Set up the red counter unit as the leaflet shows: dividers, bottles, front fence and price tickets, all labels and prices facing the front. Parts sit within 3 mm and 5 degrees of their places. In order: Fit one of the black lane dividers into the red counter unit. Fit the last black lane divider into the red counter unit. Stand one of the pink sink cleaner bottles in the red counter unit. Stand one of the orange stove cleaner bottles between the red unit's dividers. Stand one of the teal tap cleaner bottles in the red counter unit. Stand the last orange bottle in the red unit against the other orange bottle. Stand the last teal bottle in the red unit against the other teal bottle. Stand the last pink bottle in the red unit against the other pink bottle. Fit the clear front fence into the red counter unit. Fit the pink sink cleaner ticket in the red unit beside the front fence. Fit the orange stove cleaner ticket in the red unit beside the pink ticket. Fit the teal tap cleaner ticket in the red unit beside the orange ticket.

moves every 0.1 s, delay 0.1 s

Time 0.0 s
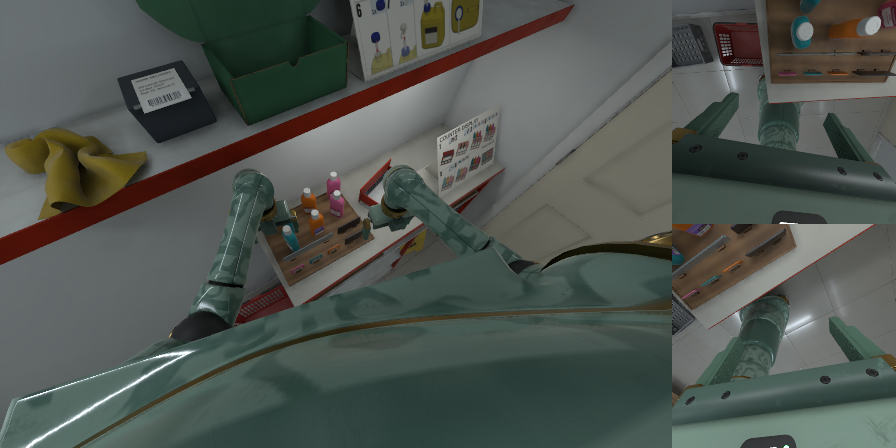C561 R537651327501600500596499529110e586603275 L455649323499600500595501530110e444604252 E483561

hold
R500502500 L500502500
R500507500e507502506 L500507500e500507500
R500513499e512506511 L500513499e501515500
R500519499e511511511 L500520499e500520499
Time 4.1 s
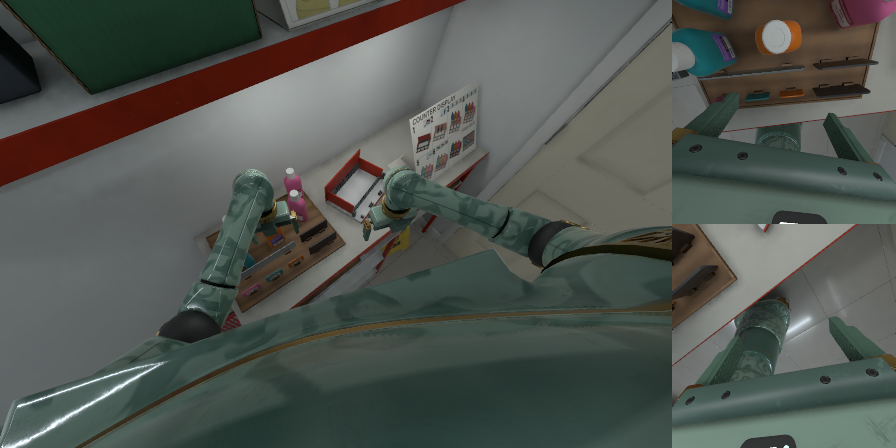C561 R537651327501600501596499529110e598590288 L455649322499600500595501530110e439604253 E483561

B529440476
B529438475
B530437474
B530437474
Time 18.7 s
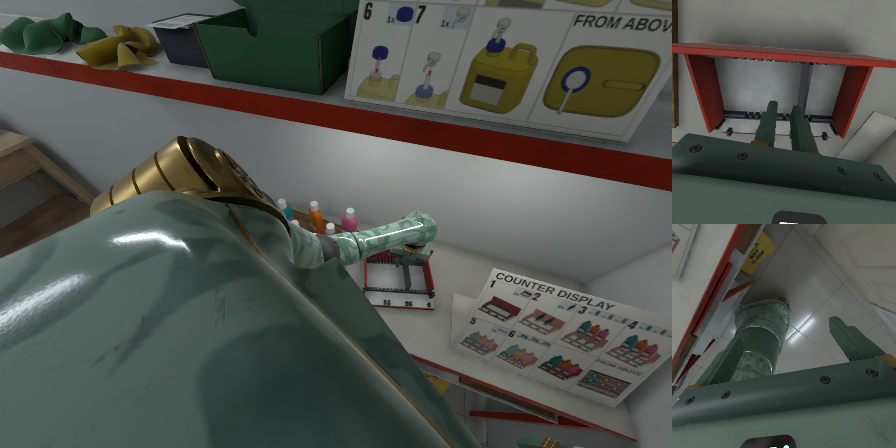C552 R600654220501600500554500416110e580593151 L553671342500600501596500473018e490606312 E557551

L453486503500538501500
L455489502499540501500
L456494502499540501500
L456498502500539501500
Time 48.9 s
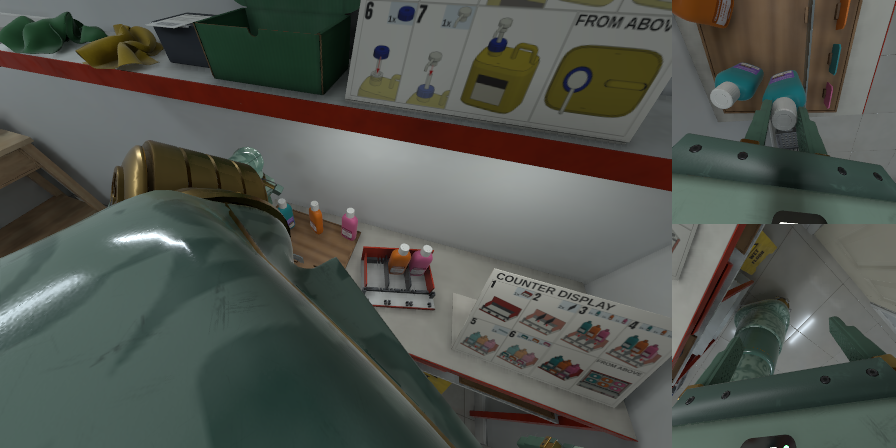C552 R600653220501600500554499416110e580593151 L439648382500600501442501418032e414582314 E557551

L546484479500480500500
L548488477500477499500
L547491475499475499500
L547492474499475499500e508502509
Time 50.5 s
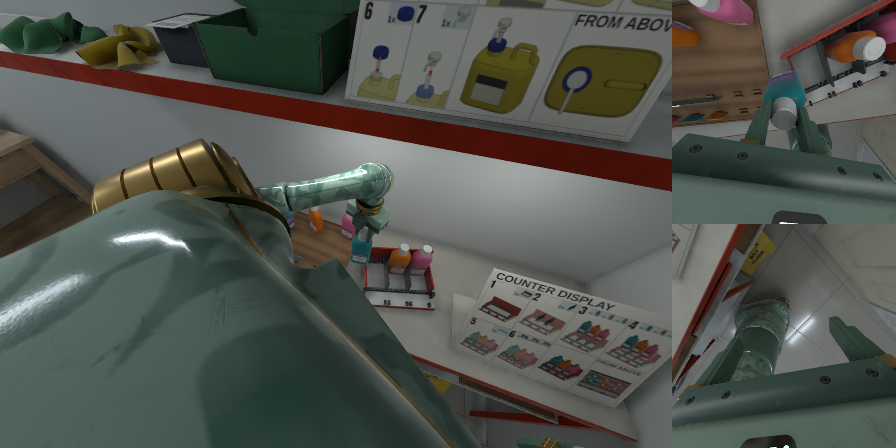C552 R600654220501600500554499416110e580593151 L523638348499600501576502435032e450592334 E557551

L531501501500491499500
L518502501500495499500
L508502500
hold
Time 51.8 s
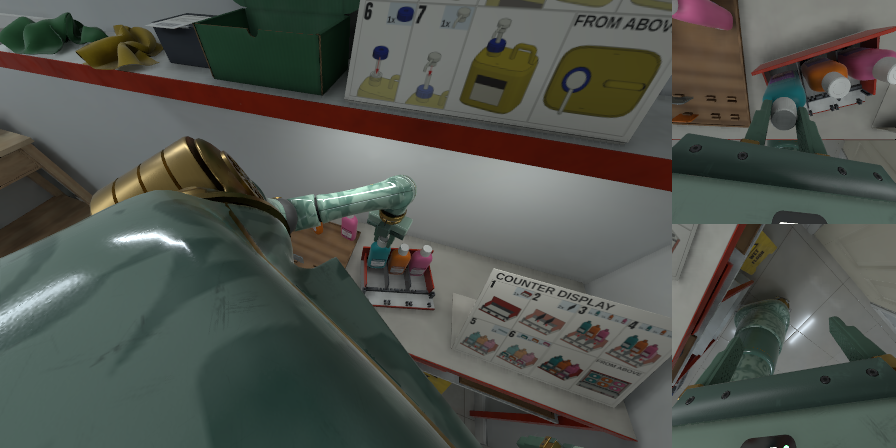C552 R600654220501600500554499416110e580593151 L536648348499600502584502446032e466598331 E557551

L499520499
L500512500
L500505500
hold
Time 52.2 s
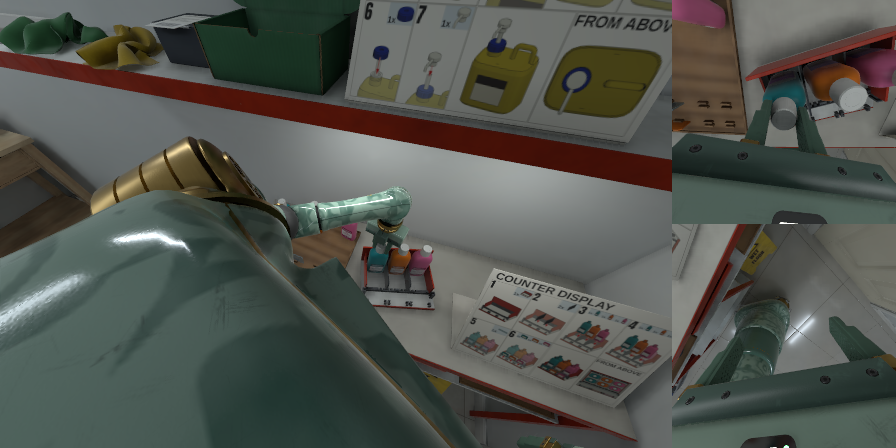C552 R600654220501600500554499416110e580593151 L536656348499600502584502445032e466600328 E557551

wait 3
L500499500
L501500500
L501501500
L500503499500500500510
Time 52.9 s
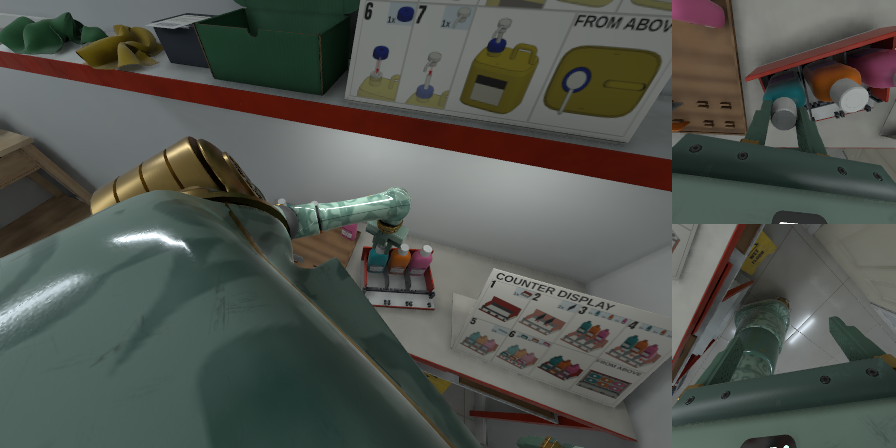C552 R600654220501600500554499416110e580593151 L536657348499600502584502446032e467600328 E557551

L500502499500500500508
hold
hold
L499499500
L499494500e499501499
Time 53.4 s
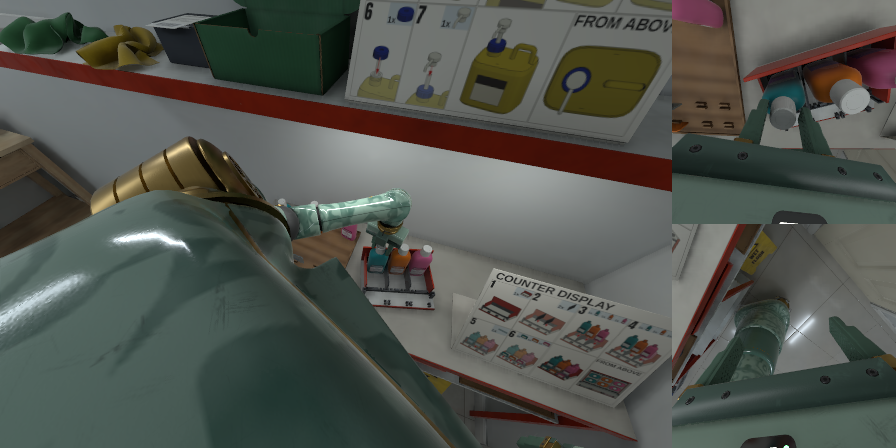C552 R600654220501600500554499416110e580593151 L536657348499600502584502445040e467600328 E557551

L499487500
L499483500
L497480503
L489479509
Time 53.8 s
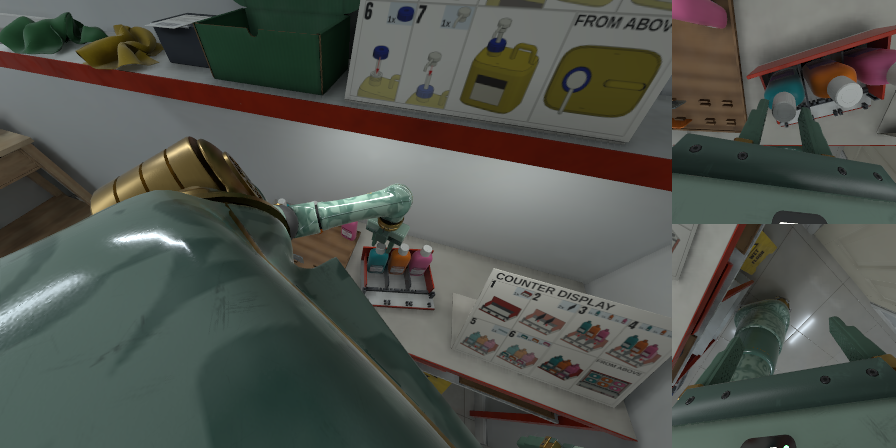C552 R600654220501600500554499416110e580593151 L536653348499600502584502445040e466600329 E557551

L481479516
L472479524499502500500
L465481529499503500513e471483513
L462487532500504500500e470484509
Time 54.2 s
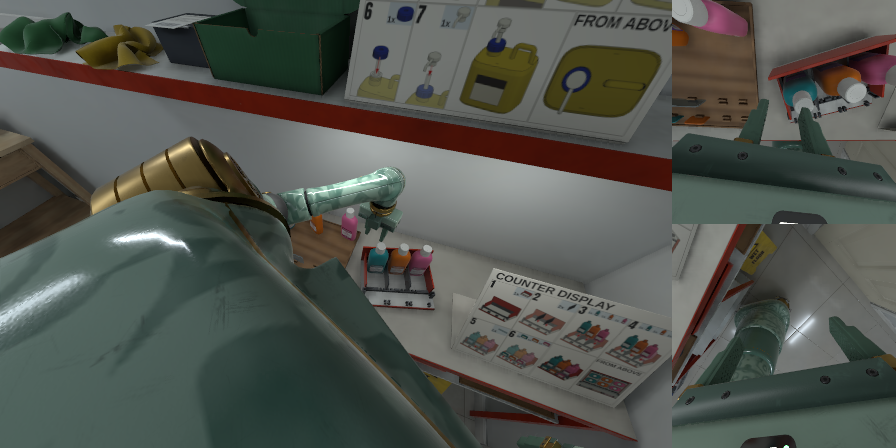C552 R600654220501600500554499416110e580593151 L528643355499600502583502444040e459594334 E557551

L462494534500505500500e471485506
L462500535500505500500e475488503
L461505534500505500500e478491500
L461508534500505500500e481492498
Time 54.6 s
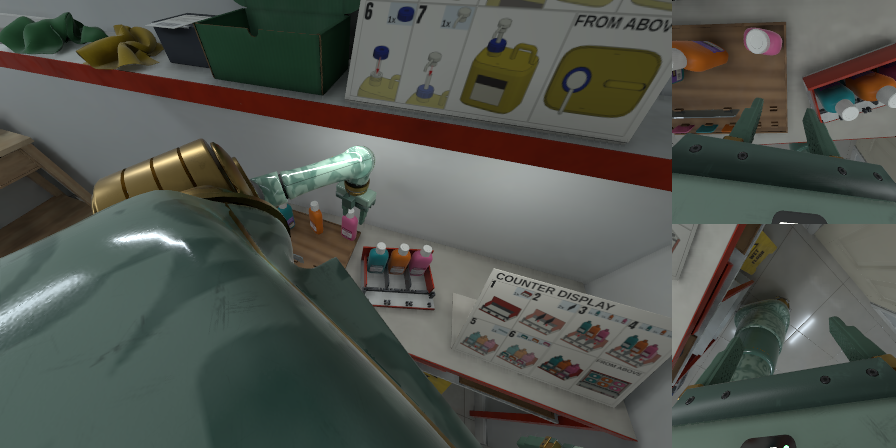C552 R600654220501600500554499416110e580593151 L511640370500600501579501439053e446588337 E557551

L461510534500505500500e485494498
L461512533500504500500e489496499
L462512532501503501500e493497499
L464511530
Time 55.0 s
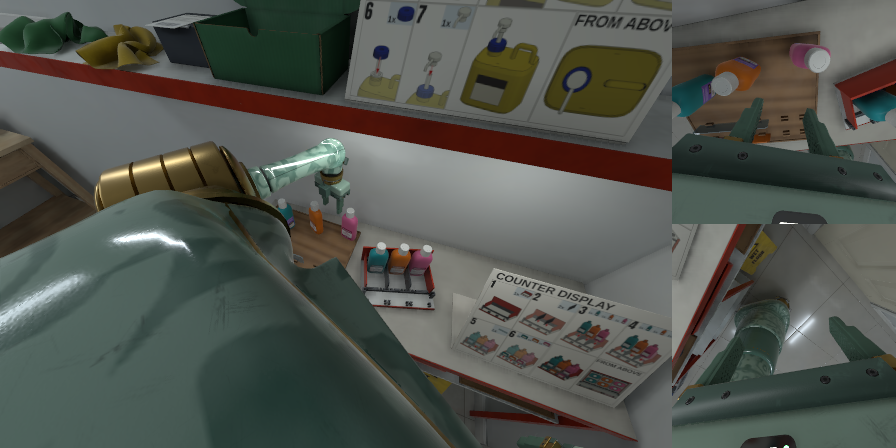C552 R600654220501600500554499416110e580593151 L494644385501600500574500433053e440585336 E557551

L469511527
L477509520
L487506512
L494503505
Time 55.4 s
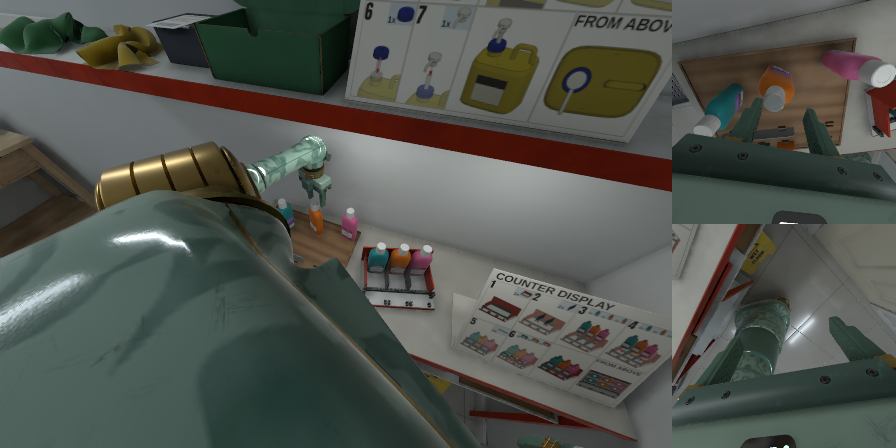C552 R600654220501600500554499416110e580593151 L481649396500600501573501432053e439584337 E557551

L498501501500500500500
L500500499
hold
hold
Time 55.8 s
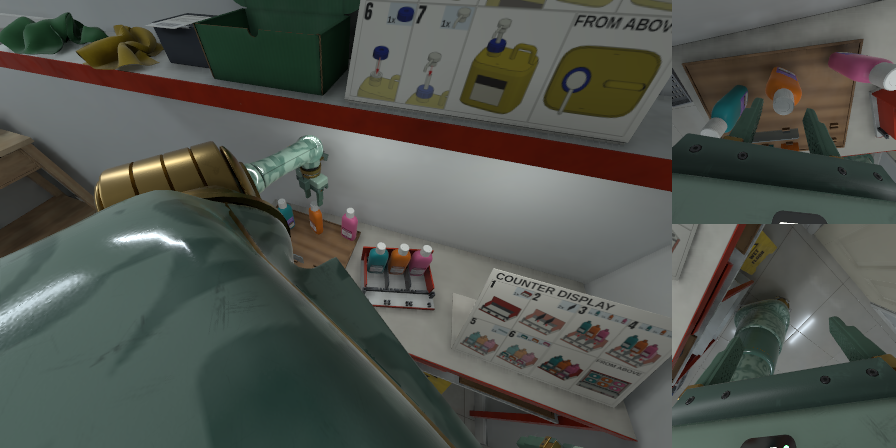C552 R600654220501600500554499416110e580593151 L479650398500600501574501432053e439584337 E557551

hold
L499503499
L499508499
L499515499
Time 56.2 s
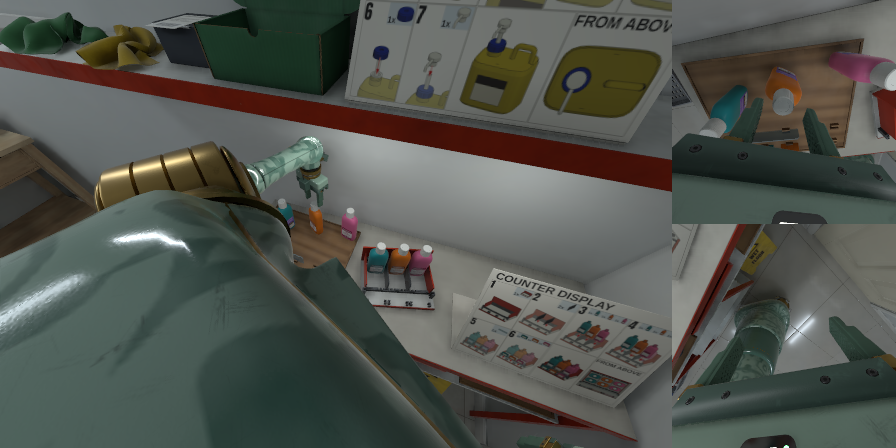C552 R600654220501600500554499416110e580593151 L479651398500600501573501432053e439584337 E557551

L500518500
L500516500
L500511500
L500505500
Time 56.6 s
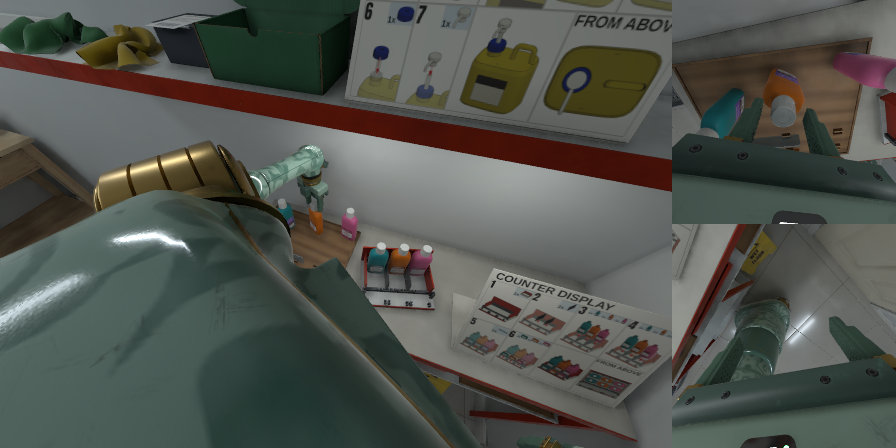C552 R600654220501600500554499416110e580593151 L479658397500600501574501432053e442587336 E557551

hold
hold
L500500500500500500460
L500500500500500500460
L500499499500500500460
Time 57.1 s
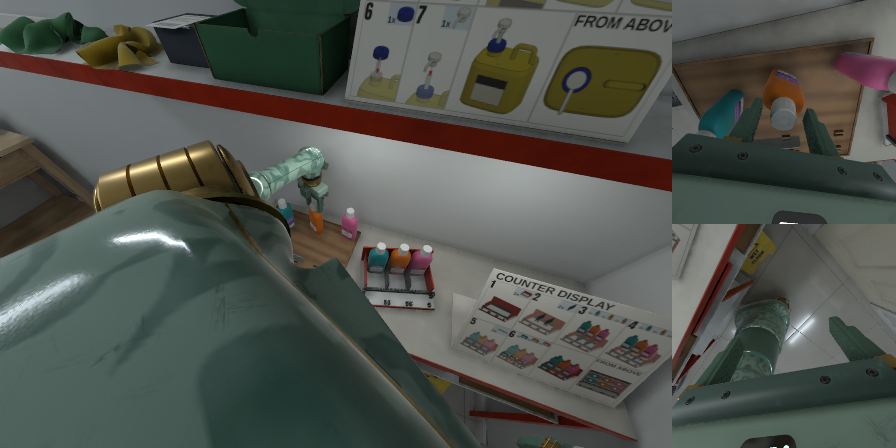C552 R600654220501600500554499416110e580593151 L479659398500600501574501432042e443587336 E557551

L499499499500500500490
L499498500500500500490
L500494500500500500490
L501489499
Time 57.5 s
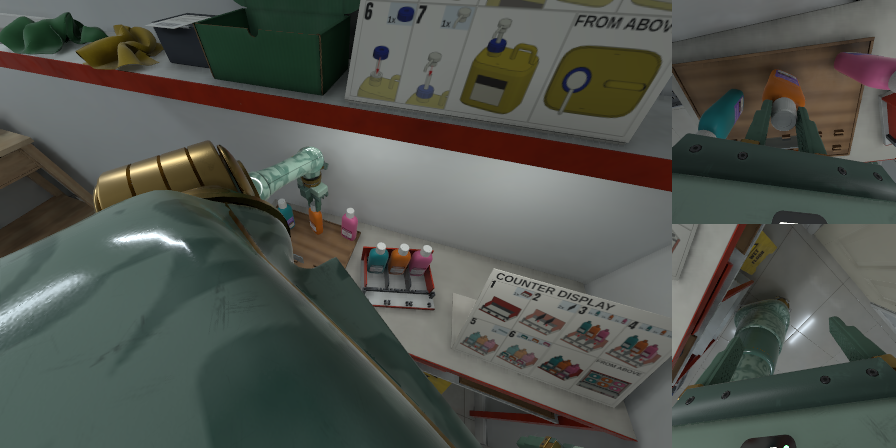C552 R600654220501600500554499416110e580593151 L478659397500600501573501432031e443587336 E557551

L504488494
L508488487500499500500
L515487476500496500500
L522484466500493500500e489503492
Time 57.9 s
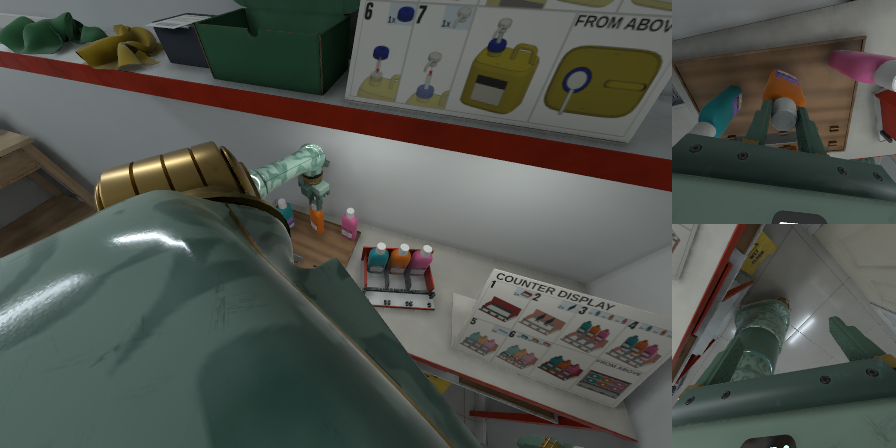C552 R600654220501600500554499416110e580593151 L481654395500600501574501433031e440586335 E557551

L526483460499491500500
L527483457499489500500
L526484455499487500500
L526485455499485500500e498502496
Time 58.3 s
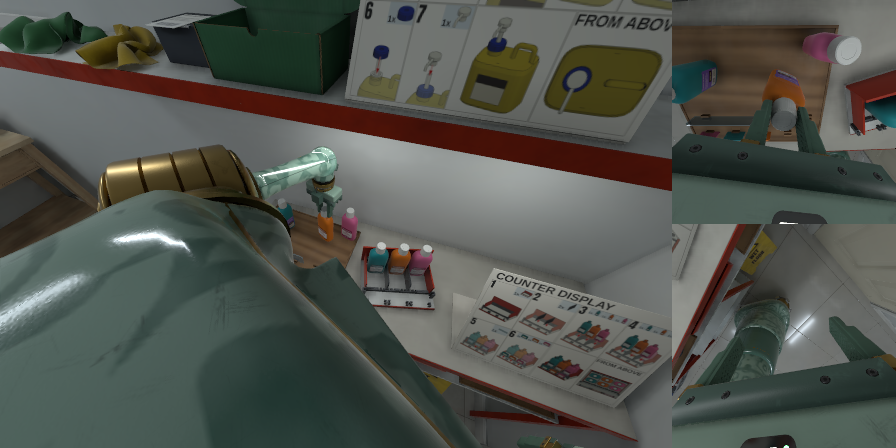C552 R600654220501600500554499416110e580593151 L491647378499600502582502443031e435586332 E557551

L526486454499484500500e503504497
L527487454500484499500e506504499
L529488454500484499500e510506501
L530489455499484500500e517508503
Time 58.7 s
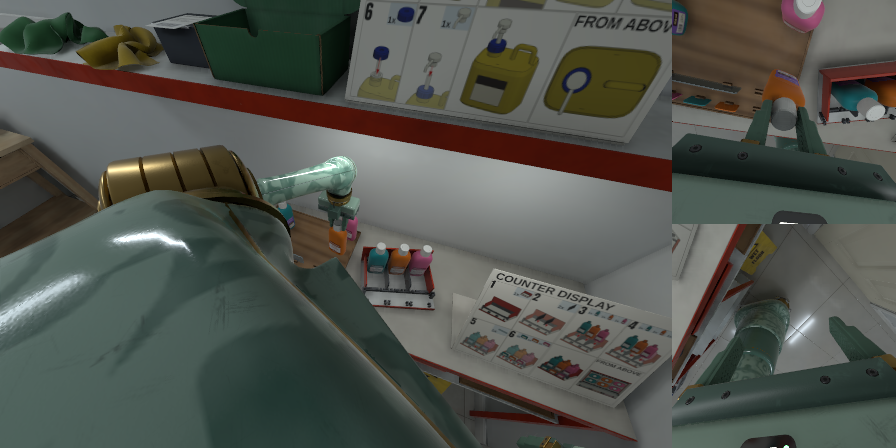C552 R600654220501600500554499416110e580593151 L503642358499600502593502464031e435588331 E557551

L533490458499484500500e525510504
L537492461499484499500e532512503
L542493467499485499500e540513503
L547494474499486500500e548513501
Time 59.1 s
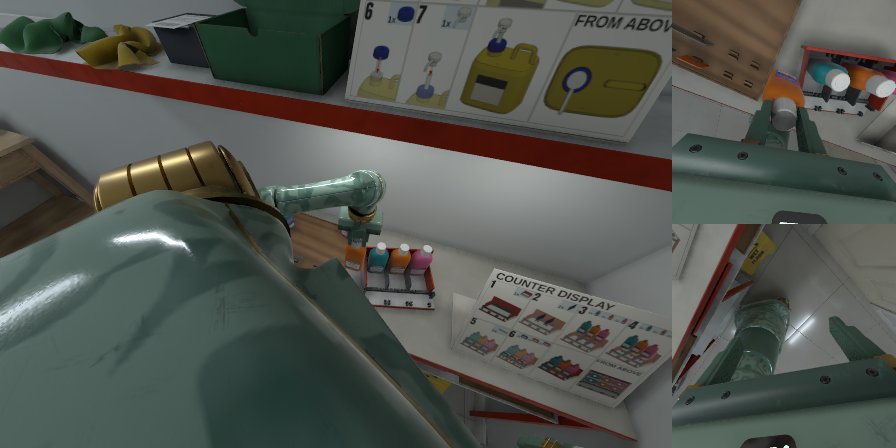C552 R600654220501600500554499416110e580593151 L519638338499600501600501490031e451594333 E557551

L551496484500488500500
L552498492500489499500
L550500499500492499500
L545502503500496499500e544505489
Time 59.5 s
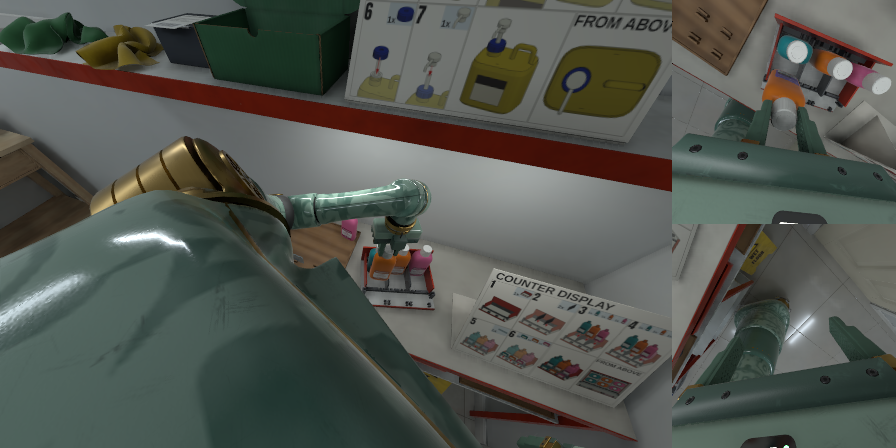C552 R600654220501600500554499416110e580593151 L538637332498600500600502507031e468597333 E557551

L531504504
L517505504
L507503503
hold
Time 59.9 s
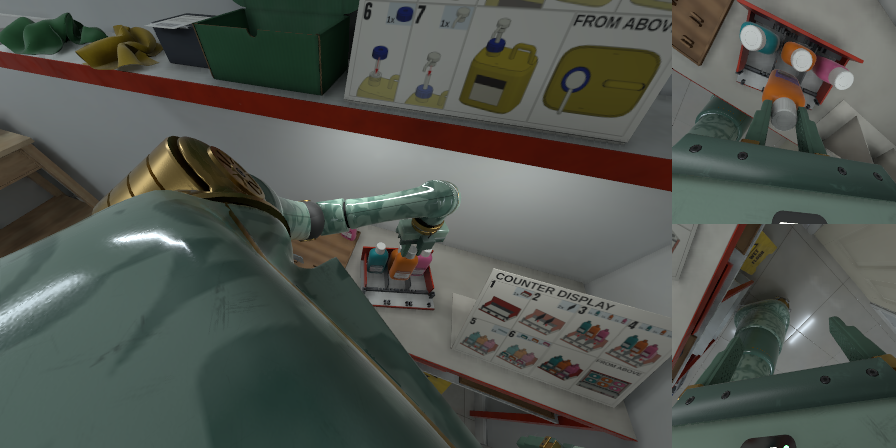C552 R600654220501600500554499416110e580593151 L553639334499600500599501510031e482598329 E557551

hold
hold
hold
L499504502500499500500
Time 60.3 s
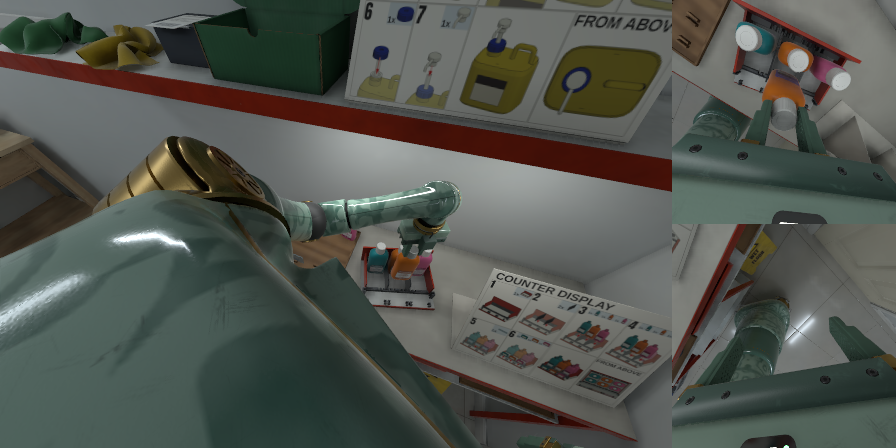C552 R600654220501600500554499416110e580593151 L553639334499600500599501510031e483598329 E557551

L499509503
L499517502501499500500
L499524501
L500528500
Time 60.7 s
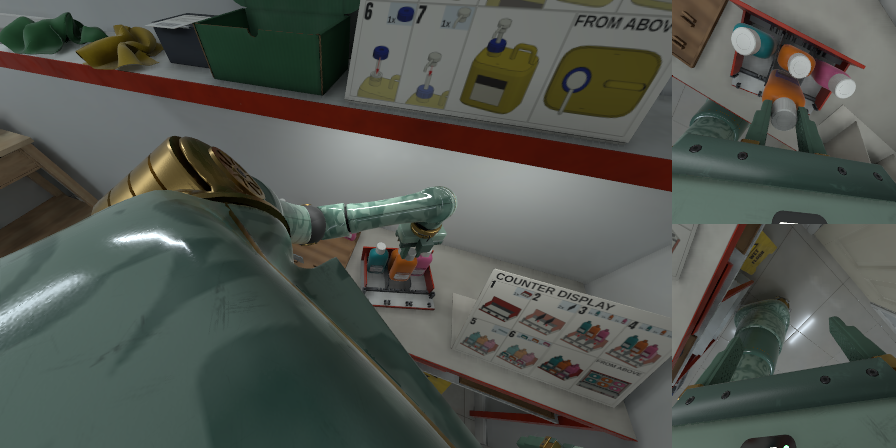C552 R600654220501600500554499416110e580593151 L553645335499600501599501512031e483599327 E557551

L500527499
L500520500
L499513500
hold
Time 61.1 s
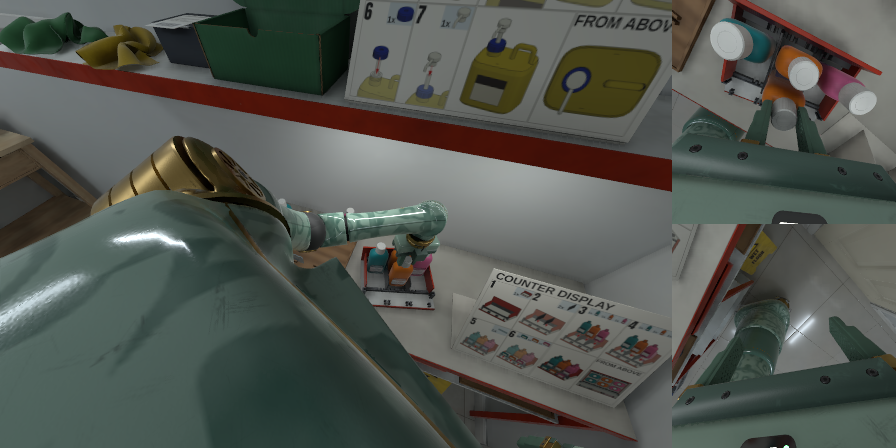C552 R600654220501600500554499416110e580593151 L553656335499600501599501512031e482601324 E557551

hold
L500499499
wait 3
L501499500
L501501500
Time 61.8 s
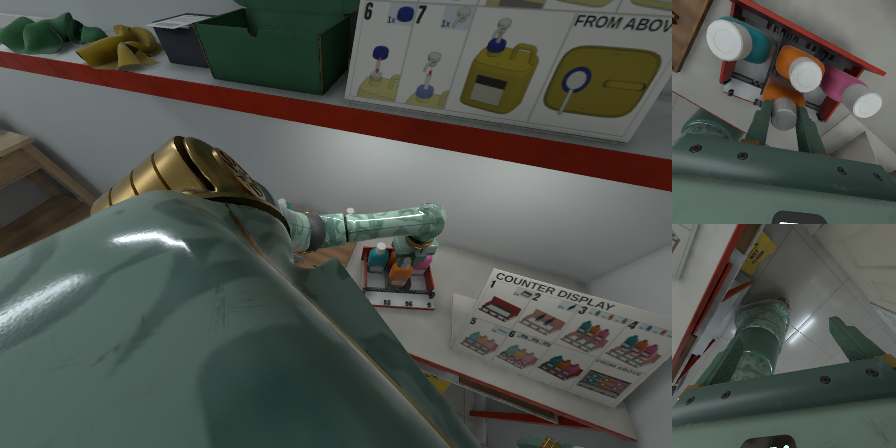C552 R600654220501600500554499416110e580593151 L553657335499600501599501512031e482602324 E557551

L500503499500500500510
L499502499500500500508
hold
hold
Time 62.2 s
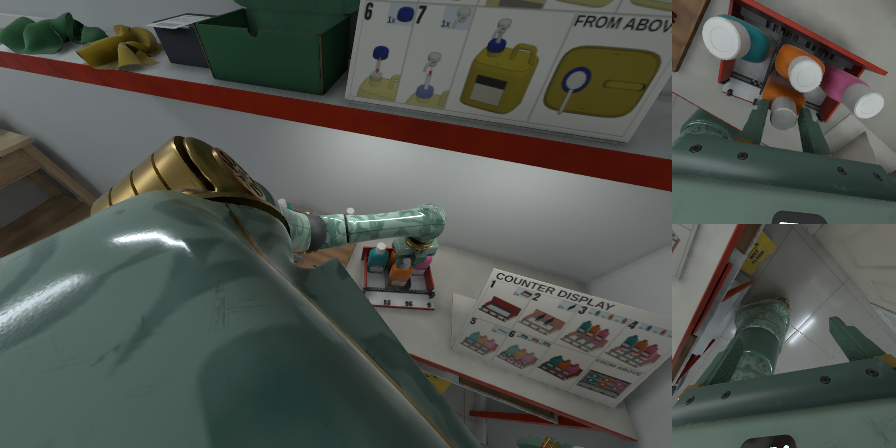C552 R600654220501600500554499416110e580593151 L553658335499600501599501512039e483602324 E557551

L500499501
L500494500
L499487500
L498481501500501500500
L495477503500504500500
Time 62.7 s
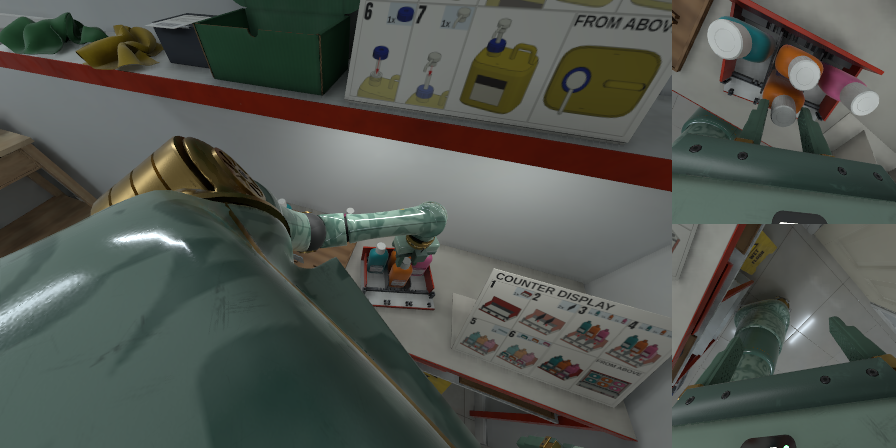C552 R600654220501600500554499416110e580593151 L553655335499600501599501512039e482601324 E557551

L485478509500509500500
L474482517499514500500
L464487523499519500500
L458490526500524500500e461489515
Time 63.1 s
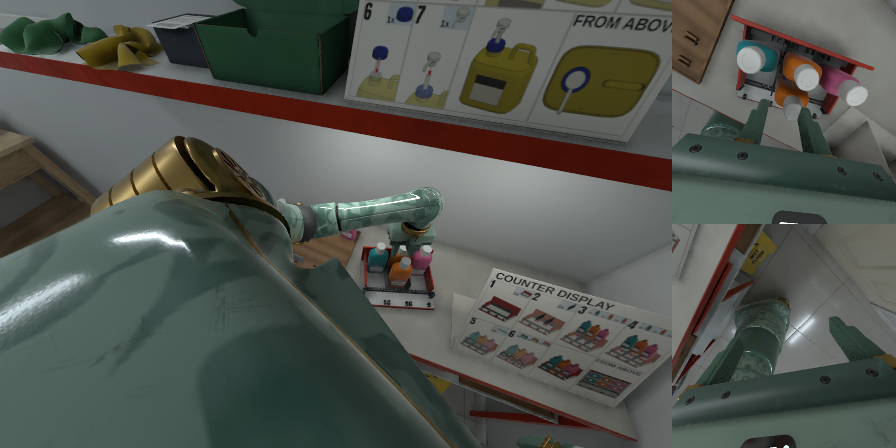C552 R600654220501600500554500416110e580593151 L547646339500600501600500499039e476599329 E557551

L455493527500528501500e459488513
L454495527500531501513e458485512
L455496527500533500500e458483509
L454498527500534500500e459482506
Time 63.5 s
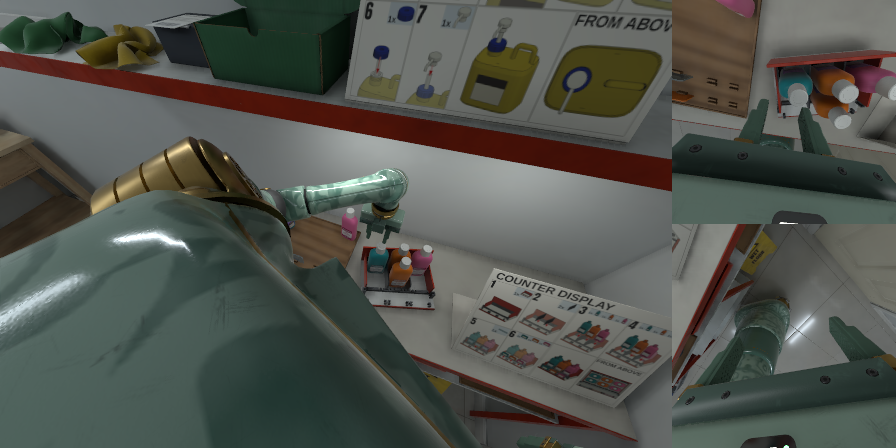C552 R600654220501600500554499416110e580593151 L528642351500600501591501458051e457593336 E557551

L453501526500535501500e461481503
L453502525500536501500e464480501
L454503525500537501500e466481498
L454505525500538500500e469483496
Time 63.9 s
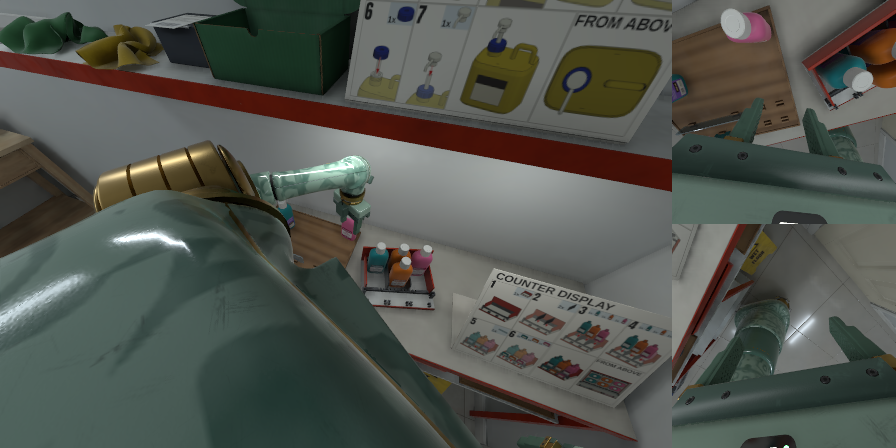C552 R600654220501600500554499416110e580593151 L508642362500600501557501418052e440585337 E557551

L454506525500538500500e472485494
L454507525500537501500e476488492
L454507526500536501500e481492491
L455507527500536500500
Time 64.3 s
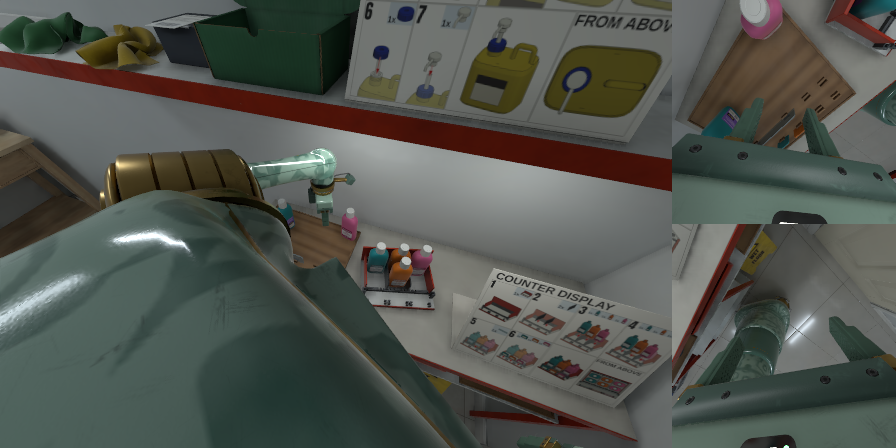C552 R600654220501600500554499416110e580593151 L488645373500600500504500400052e427578334 E557551

L456506528501534500500
L456505528501532500500
L456506529501530501500
L457506529500528501500
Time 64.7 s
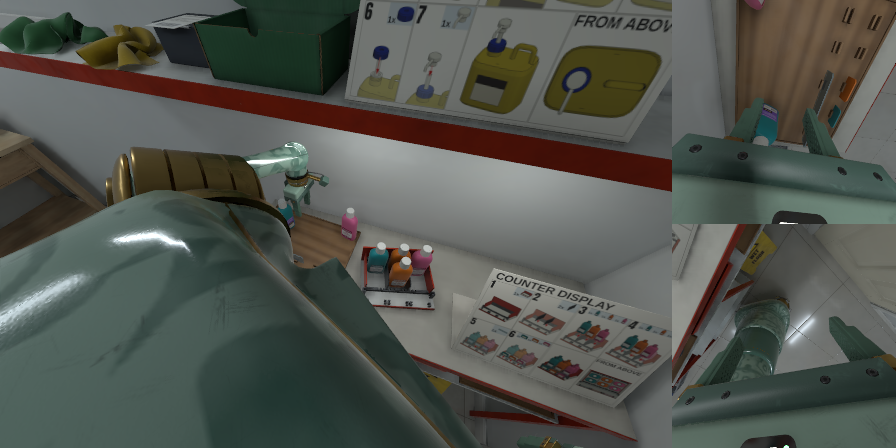C552 R600654220501600500554499416110e580593151 L468647386501600500454501411052e422576332 E557551

L462505527500523500500
L467504523501518500500
L477502517501512501500
L486501510500507501500
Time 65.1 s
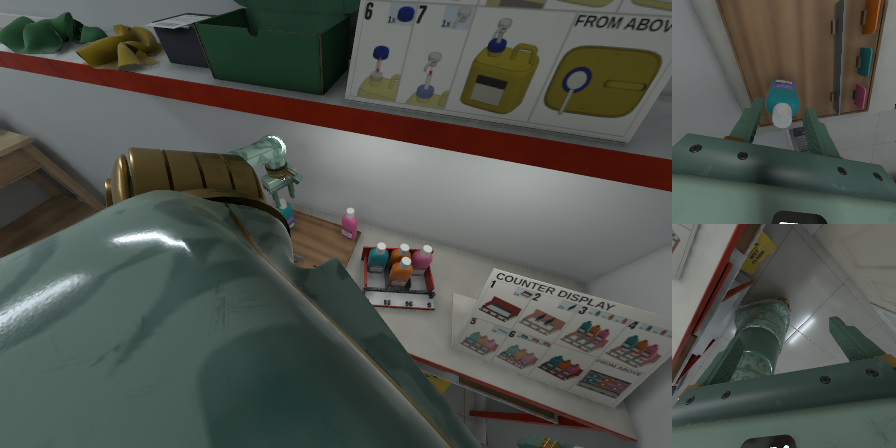C552 R600654220501600500554499416110e580593151 L450649399501600500424501434052e424575334 E557551

L494501505
hold
L500500500501501500500
hold
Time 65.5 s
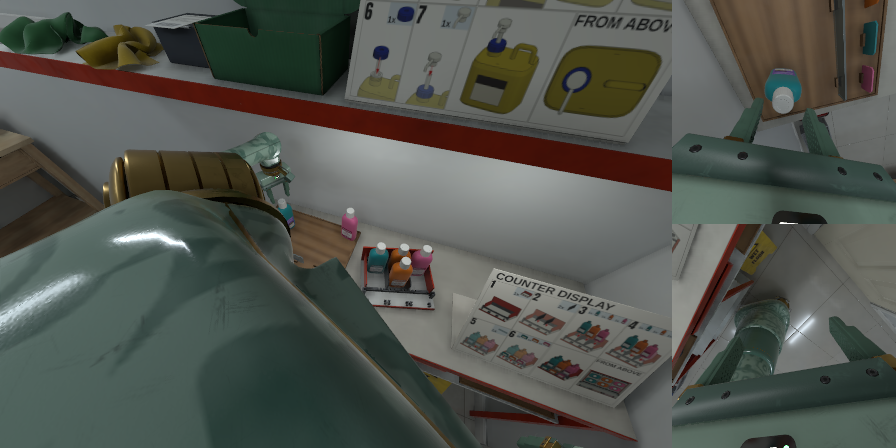C552 R600654220501600500554499416110e580593151 L447650401500600500422500438052e424575334 E557551

L500499499500500500500
hold
L501500500
L501504500
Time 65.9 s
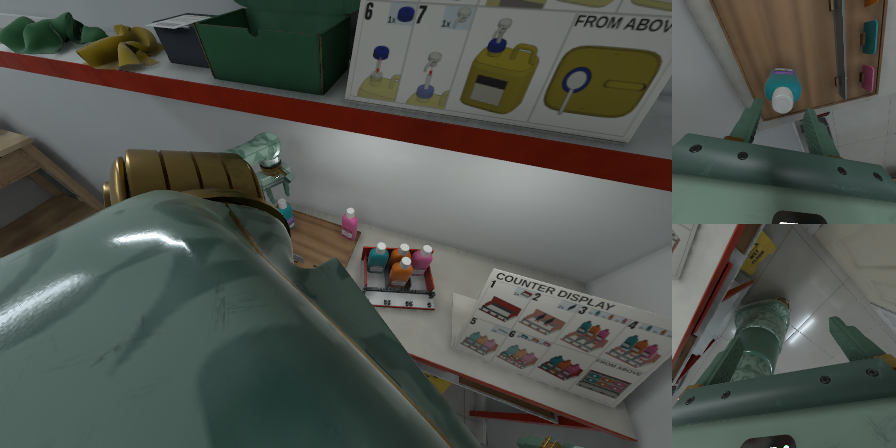C552 R600654220501600500554499416110e580593151 L447649401500600501421501438052e424575334 E557551

L501509500500500501500
L501515500
L501519500
L501517500
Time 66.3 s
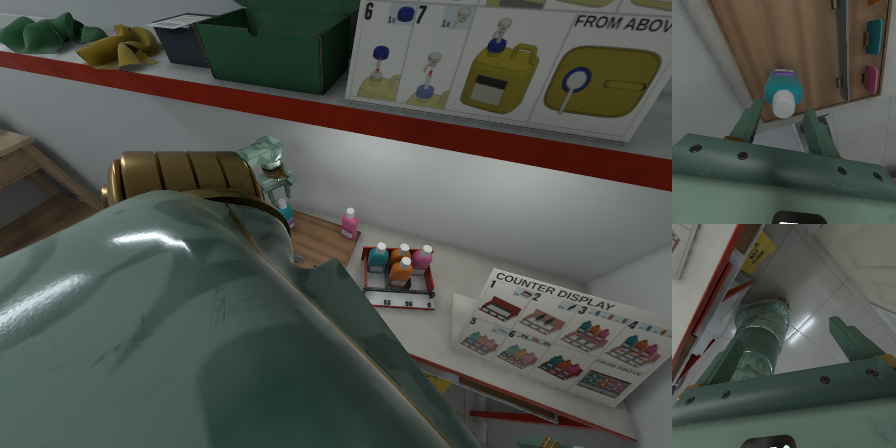C552 R600654220501600500554499416110e580593151 L447653401499600501421500438052e426577335 E557551

L501511500501500500460
L500505499501500500460
L500501499500500500460
hold
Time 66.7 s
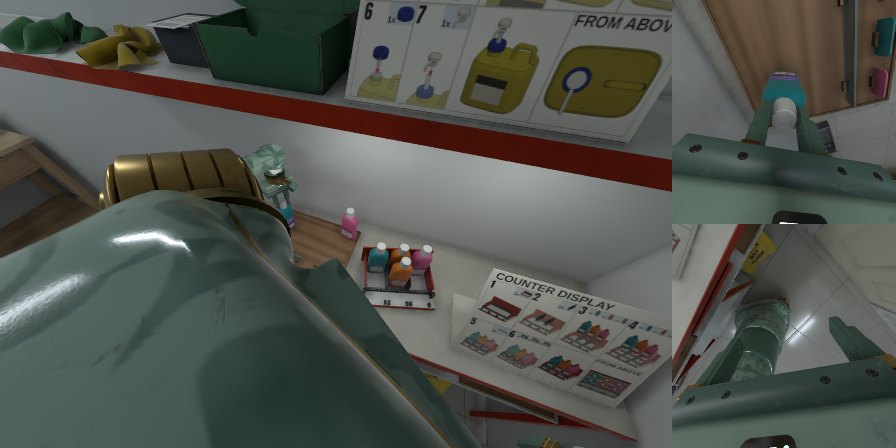C552 R600654220501600500554499416110e580593151 L448659401499600501421500438031e429579334 E557551

hold
L500495500
L500489499
L504487495500497500500e492497496
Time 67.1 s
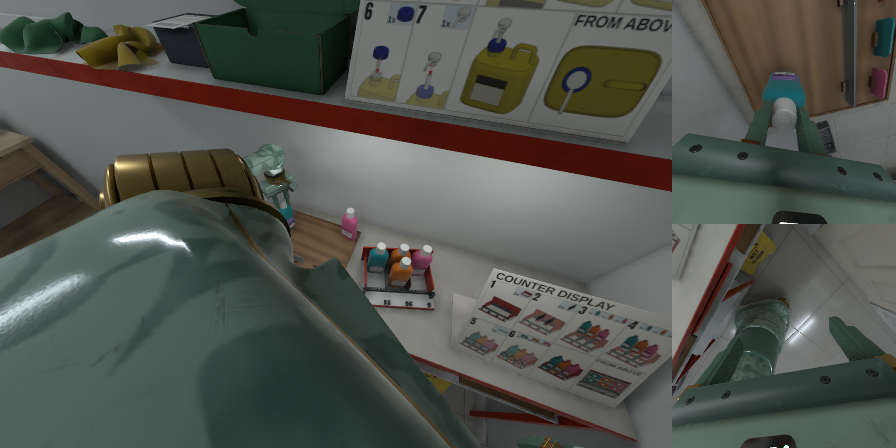C552 R600654220501600500554499416110e580593151 L448658401499600501421500438031e429579334 E557551

L509487488500494500500
L518486479500489500500
L525484471500484500500
L529484465500478499500
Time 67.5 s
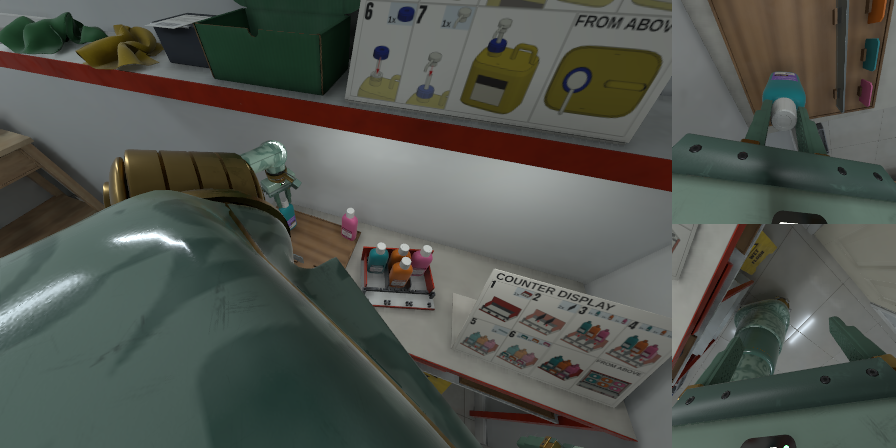C552 R600654220501600500554499416110e580593151 L452653396499600501428500431031e424577331 E557551

L531485462499475499500
L532486460499472499500e491498492
L531487459499470499500
L531488458499468500500
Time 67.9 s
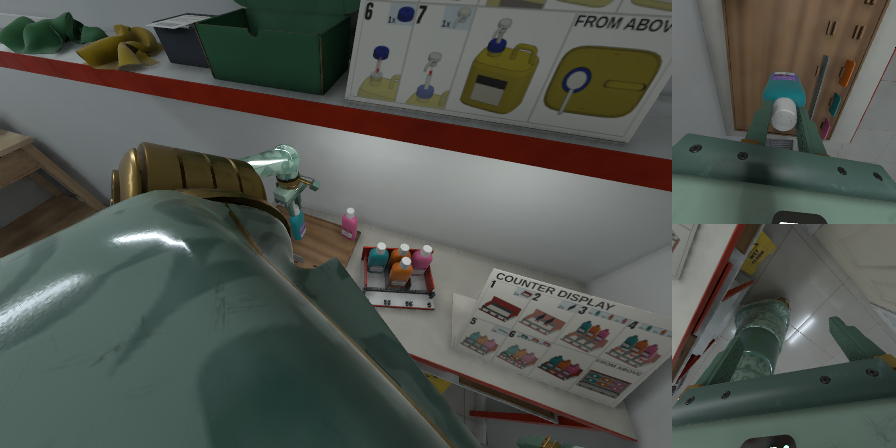C552 R600654220501600500554499416110e580593151 L466646380499600502457501410031e417575327 E557551

L531489458499467500500
L531491458499466499500e501501501
L531492457499465499500e505504503
L533492458499464499500e510504508
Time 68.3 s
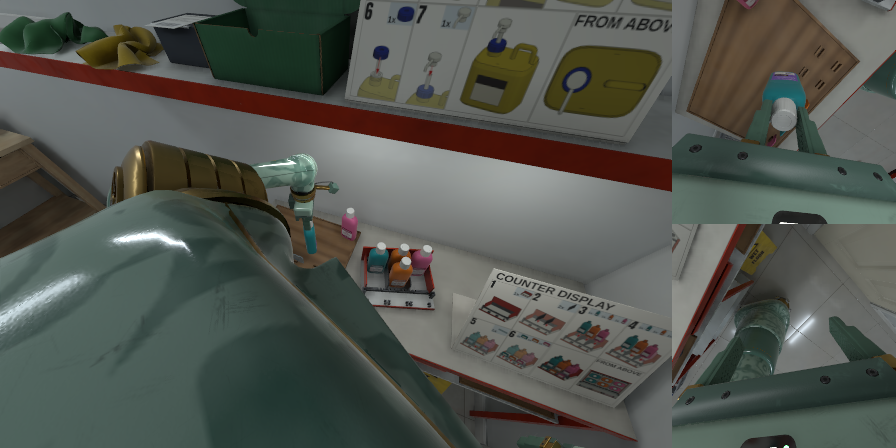C552 R600654220501600500554499416110e580593151 L479642361499600501506501400031e416574327 E557551

L535493460499465500500e516507511
L538494463499466500500e524512513
L542495466500467499500e530518512
L546495472500468499500e539525510
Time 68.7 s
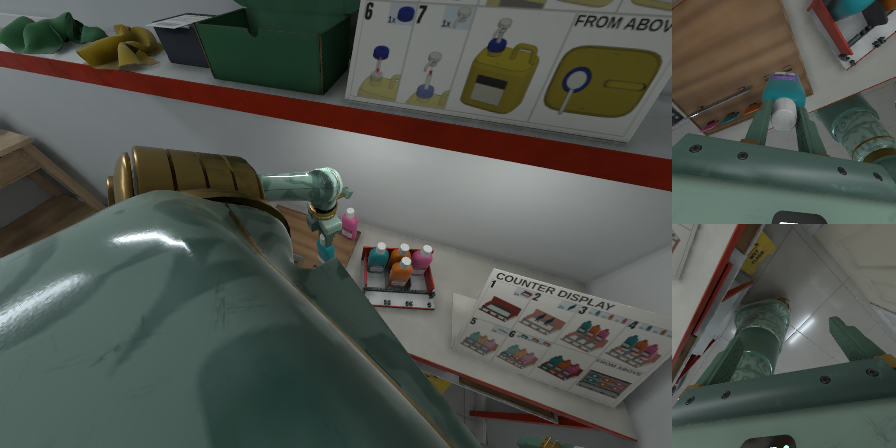C552 R600654220501600500554499416110e580593151 L494640344499600501556501417031e423578331 E557551

L549495480499470499500e546528507
L552496488499472499500e551526505
L552497494500474500500e553522503
L549498499500478500500
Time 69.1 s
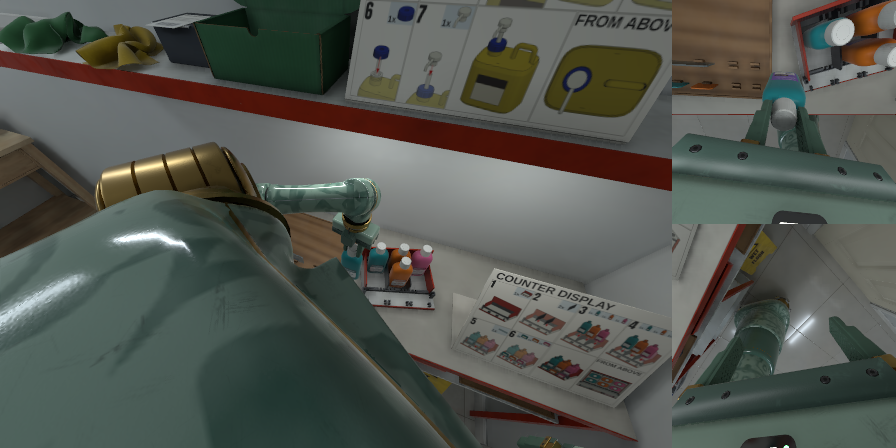C552 R600654220501600500554499416110e580593151 L514638335499600500587501450031e443589334 E557551

L542499502500483499500
L529501502500489499500
L516502502500494499500
L506502502500497499500
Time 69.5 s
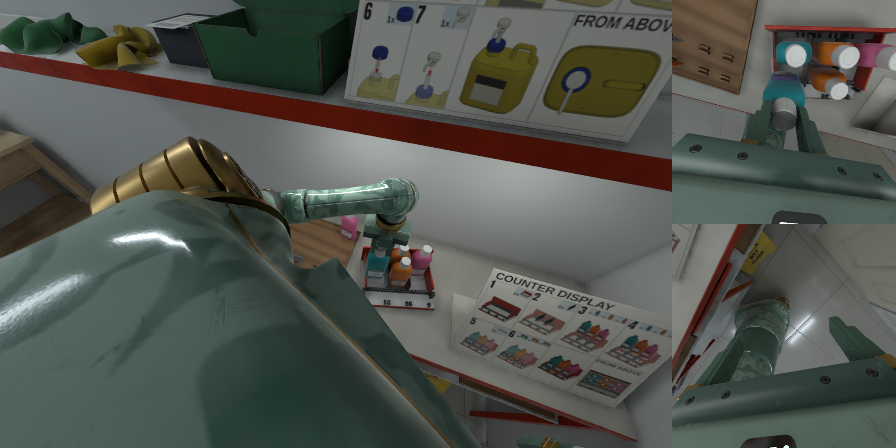C552 R600654220501600500554499416110e580593151 L532639335499600500597501475031e461594335 E557551

L501500500
hold
hold
L501504502500500501500
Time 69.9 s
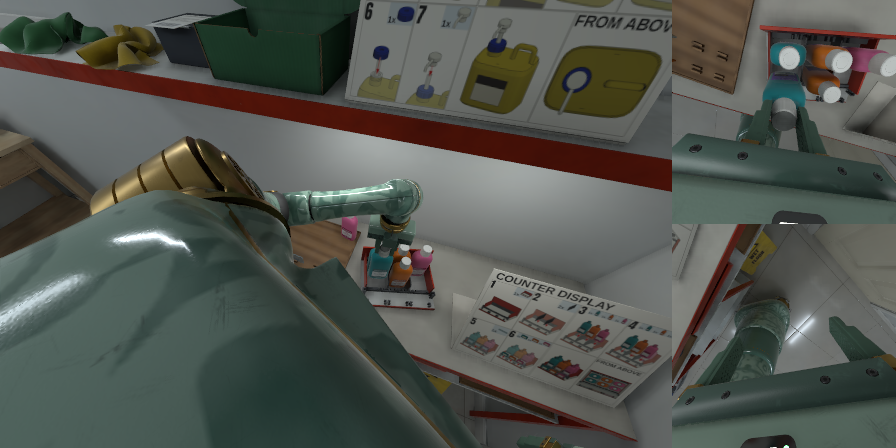C552 R600654220501600500554499416110e580593151 L534639335500600500597500478031e463595334 E557551

L503509503
L502517502e503510489
L501524501501500500500
L500527499
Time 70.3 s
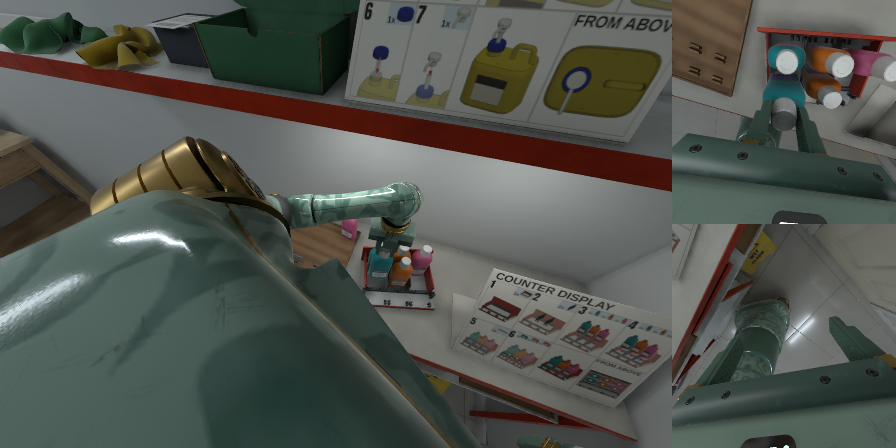C552 R600654220501600500554499416110e580593151 L535644336499600500597501478031e464597332 E557551

L500527499
L499521500
L499512500
L499505500
